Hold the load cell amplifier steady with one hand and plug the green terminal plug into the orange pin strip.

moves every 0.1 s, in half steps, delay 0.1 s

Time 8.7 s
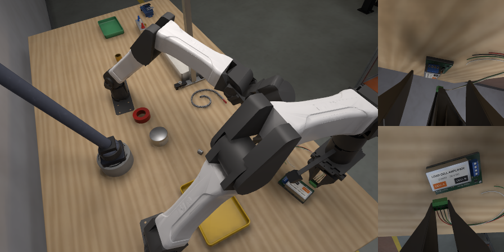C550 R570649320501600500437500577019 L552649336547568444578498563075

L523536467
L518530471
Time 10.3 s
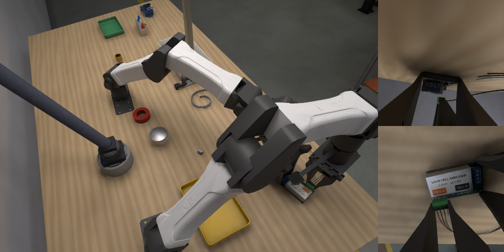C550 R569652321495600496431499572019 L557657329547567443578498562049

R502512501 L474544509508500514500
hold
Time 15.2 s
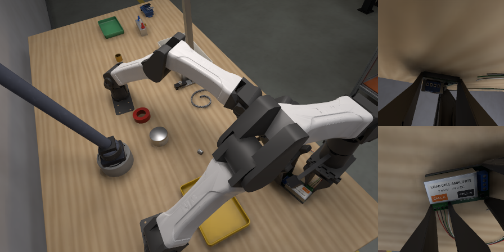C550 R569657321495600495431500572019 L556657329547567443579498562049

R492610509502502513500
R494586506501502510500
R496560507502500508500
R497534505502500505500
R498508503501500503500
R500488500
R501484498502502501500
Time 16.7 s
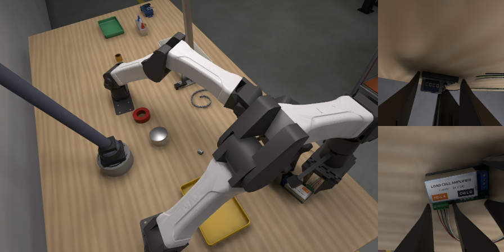C550 R569656321496600495430501572036 L557657330548567443578497562068

hold
R498500499 L473542503
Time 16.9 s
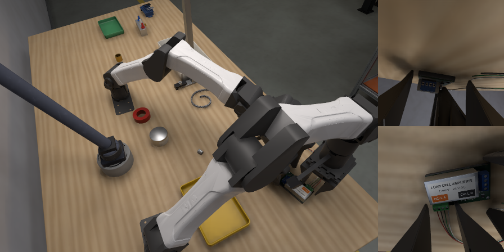C550 R569657321496600495431501572036 L557657330548567443578498563075

R498488499 L482522499505502507500
R499472497501502498500 L491500495500502500500
R493450501502500497500 L486488501
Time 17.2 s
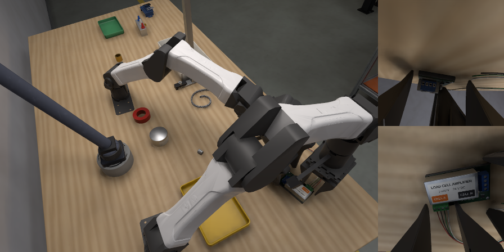C550 R569656320495600495431500572036 L557657330548567443578497563075

R486428497504500493500 L474476513
R478416490506500490500 L457452526
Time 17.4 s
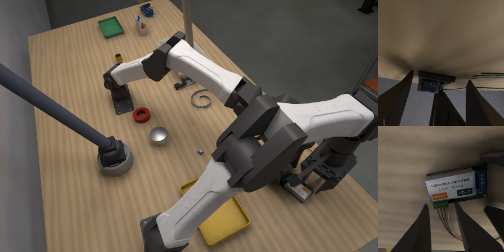C550 R568653321495600495431500572036 L557656330548566443578497563075

R468414491507500488500 L449426538498502499500
R460426485503500490500 L448410544
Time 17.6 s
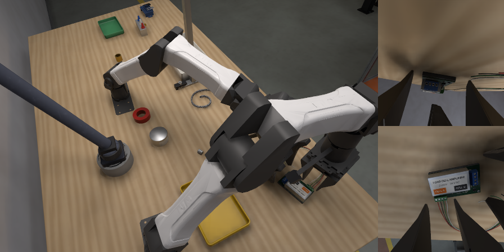C550 R567646320499600497431501572036 L554655333547568444578498563075

R457438483502500492500 L448412547
R460454485503500495500 L447424548
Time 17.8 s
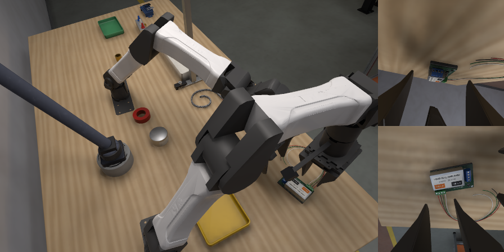C550 R564639319503600499431503572036 L549647337547567443578498562075

R467468488 L450436548
R478482494 L458454538
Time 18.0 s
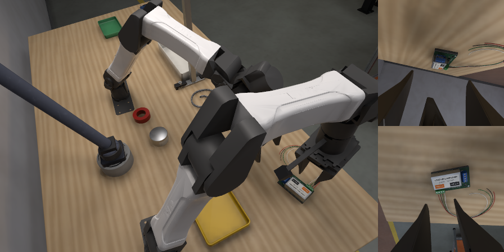C550 R561634317506600500431504572036 L544639341548566442578498562075

R487492495500500500500 L469468526
L481482512
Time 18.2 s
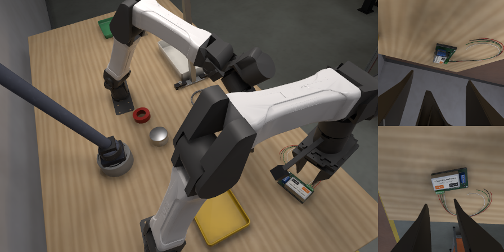C550 R559633317506600500431504572036 L540634345548566443578498562075

hold
hold
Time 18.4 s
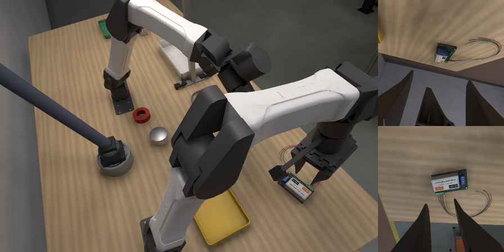C550 R559633316506600500431504572036 L538633346547567443578498562075

hold
hold
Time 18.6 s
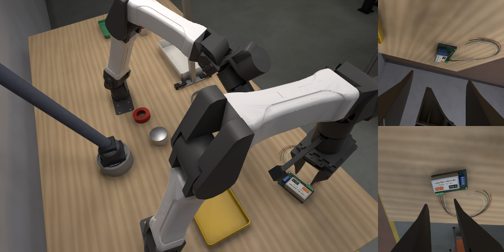C550 R559633316506600500431504572036 L538633346547567443578498562075

hold
hold
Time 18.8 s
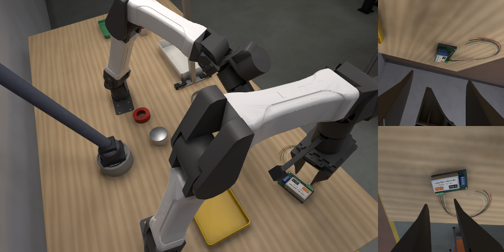C550 R559633316506600500431504572036 L538633346547567443578498562075

hold
hold
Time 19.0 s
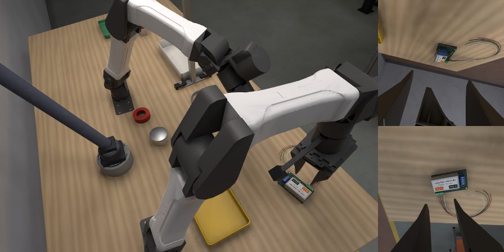C550 R559633316506600500431504572036 L538633346547567443578498562075

hold
hold
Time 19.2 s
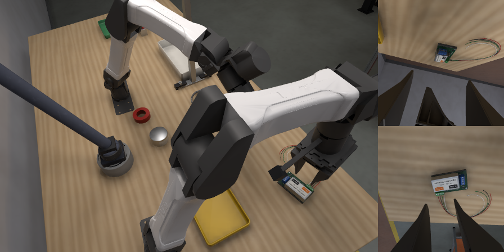C550 R559633316506600500431504572036 L538633346547567443578498562075

done
